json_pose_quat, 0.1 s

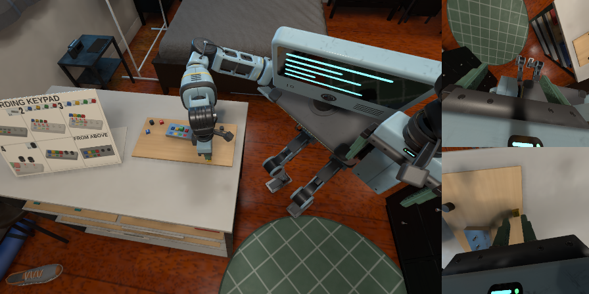R 519 -164 59, 0 0 -100, 56 83 0, 24. L 355 248 373, 0 0 -100, 0 -100 0, 110. Base. Camera 693 236 766, -27 -47 -84, -83 56 -4
{"right": {"position": [0.519, -0.164, 0.059], "rotation": [0.000, -0.292, -0.956, 0.002], "gripper": 0.024}, "left": {"position": [0.355, 0.248, 0.373], "rotation": [0.000, -1.000, 0.000, 0.000], "gripper": 0.110}, "base": [0.000, 0.000, 0.000]}

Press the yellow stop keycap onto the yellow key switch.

{"right": {"position": [0.519, -0.161, 0.048], "rotation": [-0.003, -0.288, -0.958, 0.000]}}
